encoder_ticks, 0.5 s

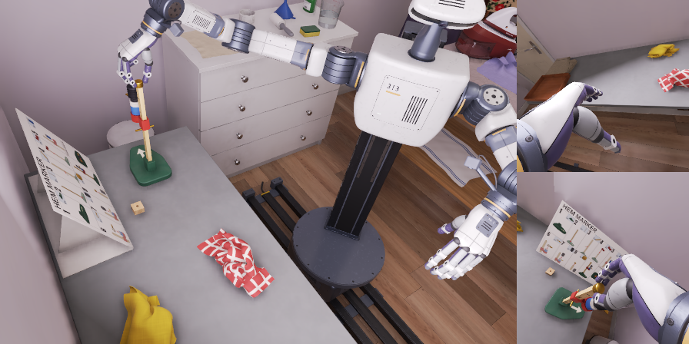R joints 98 90 -64 73 70 -85 15, 434 -724 360, 3 1 -100, 81 -59 2, 20, tips 15 27 125, 24 61 126, 7 63 126, -10 43 56, -22 42 51. L joints 64 36 -35 102 62 -90 43, 595 141 288, -6 -33 -94, -99 16 0, 96, tips 15 12 123, 21 -106 124, 4 -106 125, -13 -107 122, -28 -104 102. Torso joints 694. Base. Camera 1238 -129 991, -69 -18 -70, -35 93 10
3163,3073,1318,2883,2846,1078,2215,20,15,27,125,24,61,126,7,63,126,-10,43,56,-22,42,51,2773,2456,1645,3213,2755,1023,2542,96,15,12,123,21,-106,124,4,-106,125,-13,-107,122,-28,-104,102,694,0,0,2048

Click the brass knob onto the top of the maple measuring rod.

3170,3064,1329,2874,2838,1062,2209,37,15,21,124,23,73,126,7,74,125,-10,41,63,-22,39,56,2773,2456,1645,3213,2755,1023,2541,96,15,12,123,21,-106,124,4,-106,125,-13,-107,122,-28,-104,102,694,0,0,2048
